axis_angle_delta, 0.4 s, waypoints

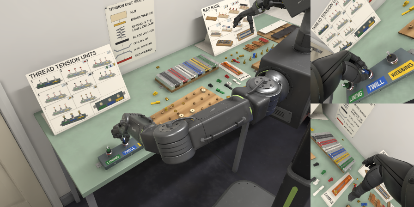R 442 -358 291, 0 0 -100, 100 0 0, 81, tips 13 -10 103, 18 89 104, 3 90 105, -11 90 102, -24 88 86. L 501 424 68, 0 0 -100, -100 8 0, 9, tips 12 -28 105, 21 -50 106, 5 -49 105, -8 -35 50, -18 -34 45. Base. Camera -157 873 933, 54 -53 -65, -72 -69 -4

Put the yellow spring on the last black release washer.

right position: 0.0 0.0 0.0; rotation: 0.64 0.77 0.00 0.1
left position: 0.0 0.0 0.0; gripper: 1.6; thumb: 0.0 0.3 0.0; index: 0.0 -0.4 0.0; middle: 0.0 -0.5 0.0; ring: 0.0 0.2 0.4; little: 0.1 0.2 0.3
base: 0.0 0.0 0.0
